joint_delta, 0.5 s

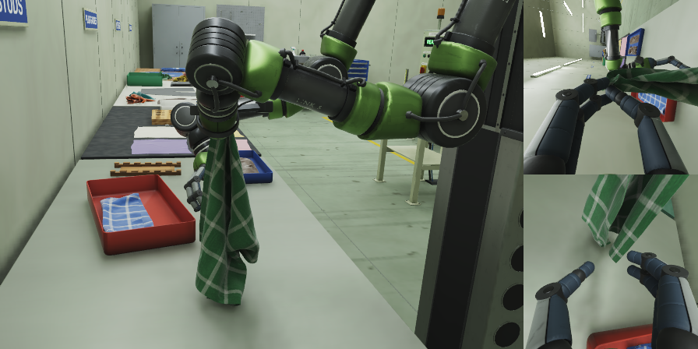R joints 6 15 63 26 -111 -48, 500 -110 955, 9 80 -59, 86 24 46, 46, tips 0 -32 146, 12 31 147, -12 31 147. L joints 1 12 95 45 -110 -84, 505 17 1190, -15 -98 -14, 1 14 -99, 0, tips 0 1 145, 12 -9 147, -12 -2 146. Torso joints 840. Base. Camera 618 836 1316, -22 -93 -29, -97 22 4

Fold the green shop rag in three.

R500500500500500500501t500500500i500500500m500500500 L500500500500500500501t500479487i500520490m500514492 B500500500
